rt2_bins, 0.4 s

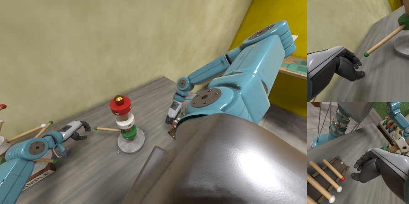R 192 -438 99, -3 -12 -99, 24 96 -12, 18, tips 15 30 124, 21 63 126, 4 63 125. L 556 -131 103, 5 -26 -96, -44 86 -26, 20, tips 15 -29 124, 21 -64 125, 4 -64 125. Base. Head -60 44. Camera 114 -71 596, 36 -62 -69, -87 -50 0

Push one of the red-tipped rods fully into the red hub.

0 94 121 109 131 128 108 207 128 128 128 128 128 128 128 128 128 128 128 128 128 128 128 202 128 128 128 128 128 128 128 128 128 128 128 128 128 128
